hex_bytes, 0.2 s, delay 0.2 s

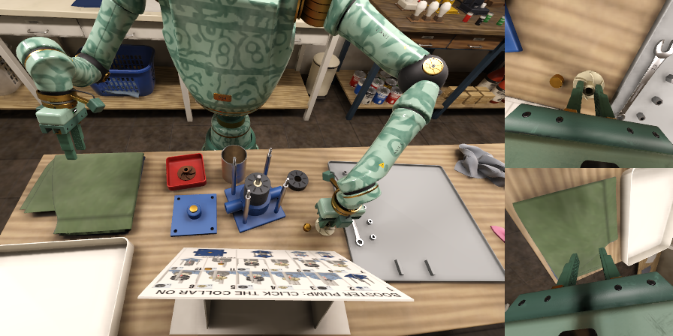R -413 489 387, -7 94 -33, 11 -33 -94, 38. L 273 636 274, 0 100 1, 100 -1 10, 21. Base. Camera 660, 6 81 59, 100 -8 0

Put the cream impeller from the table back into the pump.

800800800800800800A768007FE625800800800FFF800800800
